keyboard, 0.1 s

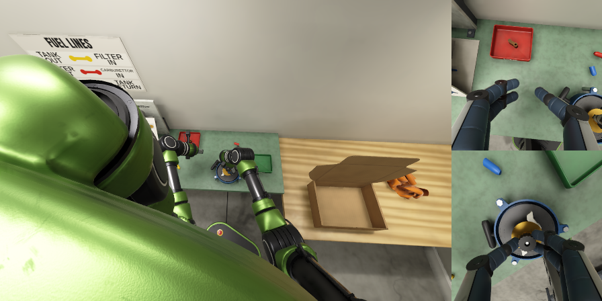R 12 878 367, 1 100 0, 81 -1 -58, 17, tips 0 -19 145, 12 16 146, -12 15 146. L -170 821 437, -2 91 41, 100 4 -4, 25, tips 0 22 146, 12 -20 147, -12 -21 146. Base. Head 33 61. Camera 954, 0 88 48, 100 0 0

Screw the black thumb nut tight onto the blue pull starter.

R> e5 x15 L> x1
